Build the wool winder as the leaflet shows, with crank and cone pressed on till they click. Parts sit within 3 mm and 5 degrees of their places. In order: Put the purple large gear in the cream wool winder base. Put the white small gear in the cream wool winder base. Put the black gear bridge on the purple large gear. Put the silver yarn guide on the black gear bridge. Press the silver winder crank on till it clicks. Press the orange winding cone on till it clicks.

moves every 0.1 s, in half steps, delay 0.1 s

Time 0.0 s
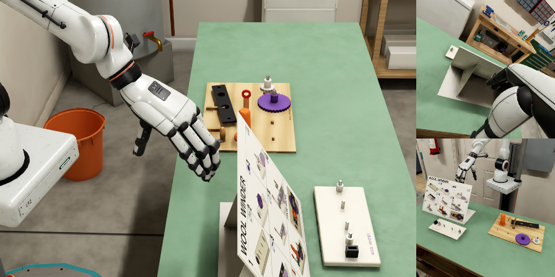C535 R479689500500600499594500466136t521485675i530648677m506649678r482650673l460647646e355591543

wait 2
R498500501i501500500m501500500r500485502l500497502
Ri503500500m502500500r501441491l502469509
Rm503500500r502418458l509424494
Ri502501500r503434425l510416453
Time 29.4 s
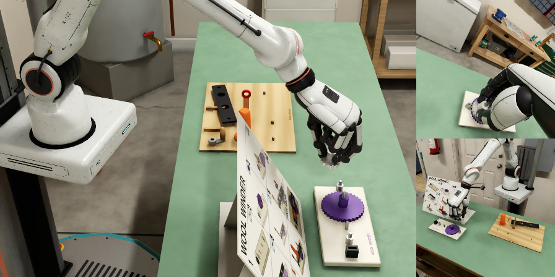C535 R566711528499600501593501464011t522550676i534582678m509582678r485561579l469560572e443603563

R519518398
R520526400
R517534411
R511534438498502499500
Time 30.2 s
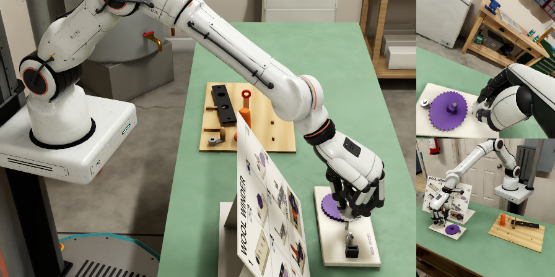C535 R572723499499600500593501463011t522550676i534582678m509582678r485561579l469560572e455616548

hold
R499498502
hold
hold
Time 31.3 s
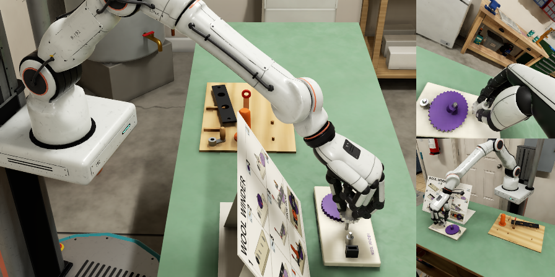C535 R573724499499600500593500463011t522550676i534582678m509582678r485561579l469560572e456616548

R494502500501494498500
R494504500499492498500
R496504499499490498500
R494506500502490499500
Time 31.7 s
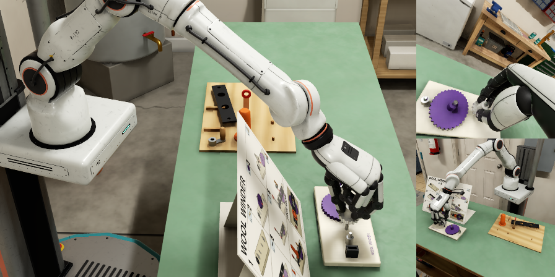C535 R572725499501600500594499467011t522550676i534582678m509582678r485561579l469560572e455616547

R494506500502490499500
R496506499
R496506499
R496508501
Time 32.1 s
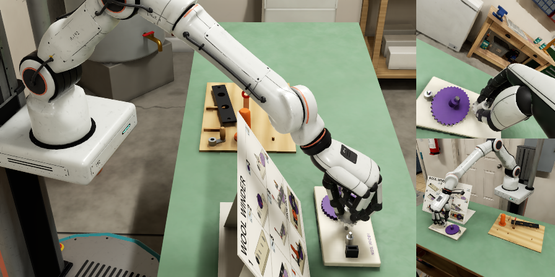C535 R571727499501600500596499473011t522550676i534582678m509582678r485561579l469560572e455617546

R498508501
R498510501500498500500
R498498501500500500500
hold
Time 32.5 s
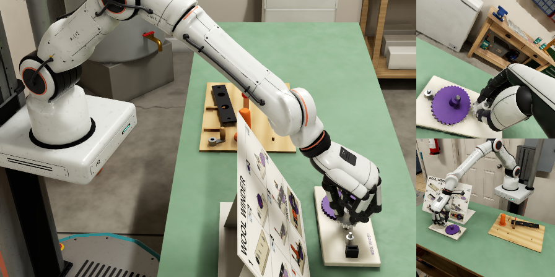C535 R571728499501600500597499474011t522550676i534582678m509582678r485561579l469560572e456617546

hold
hold
Rt501510497m499495497
hold
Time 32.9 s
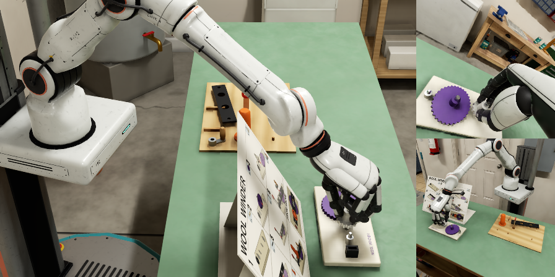C535 R571727499501600501596499473011t522550676i534582678m509582678r485561579l469560572e456617546

R498496501500498500500
R498494501
R498492501499498498500
R498494501499494496500
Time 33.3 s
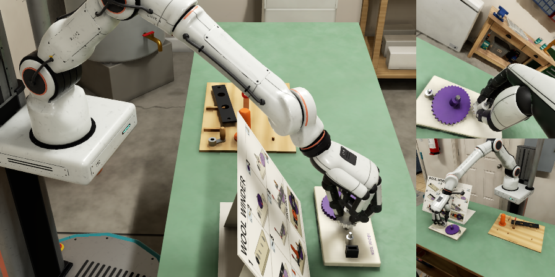C535 R571727499501600501597499474011t521550676i534582678m508582677r485561579l469560572e456617546

R498498501497492497500
R498504501
R498508501
R498510501
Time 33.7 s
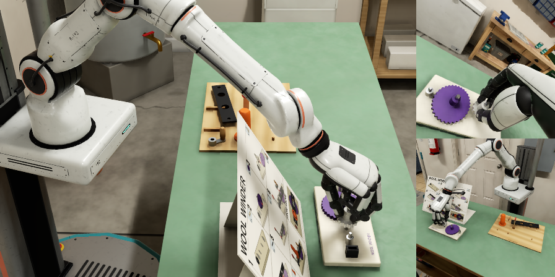C535 R571727499503600499598497478011t521550676i534582678m508582677r485561579l469560572e455617546

R498508501
R498508501
R498508501
R498508501
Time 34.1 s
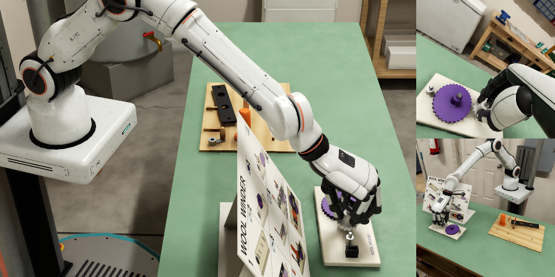C535 R572730499503600499598497478011t521550676i534582678m508582677r485561579l469560572e456618545

R496508501
R496508501
R498510501
R498510501
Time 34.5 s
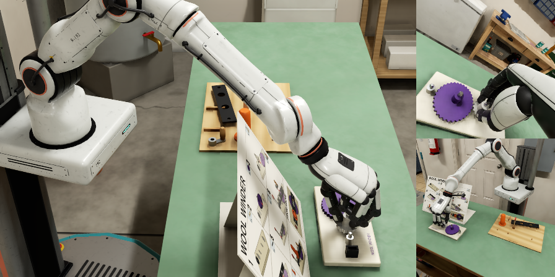C535 R571732499503600499598497478011t521550676i534582678m508582677r485561579l469560572e456618545

R498506501
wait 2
Rt501505499i499496499m500498499
Rt500499500i500499500m500499500
Ri500501500m500501500
R496502501t500499500i500502500m500502500
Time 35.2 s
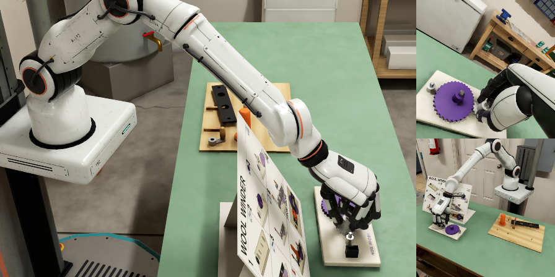C535 R572733499503600499598497478013t521548676i534582679m508583678r485561579l469560572e457619545

Rt500498500i500502500m500503500
Rt500497500i500503500m500503500
Rt500498500
Ri500503500m500502500
